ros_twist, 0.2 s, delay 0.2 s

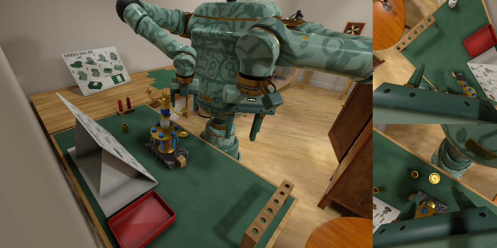R 274 -24 190, -14 -14 -98, -70 72 -1, 80. L 401 318 282, 0 0 -100, 64 -77 0, 50. Base. Camera 756 485 546, -59 -60 -54, -73 69 3

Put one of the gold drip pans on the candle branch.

right_twist: {linear: {x: -0.029, y: -0.003, z: -0.166}, angular: {x: -0.20, y: 0.07, z: 1.19}}
right_gripper: {position: 0.080}
left_twist: {linear: {x: 0.000, y: 0.000, z: 0.000}, angular: {x: 0.00, y: 0.00, z: 0.00}}
left_gripper: {position: 0.050}
cmd_vel: {linear: {x: 0.000, y: 0.000}, angular: {z: 0.00}}
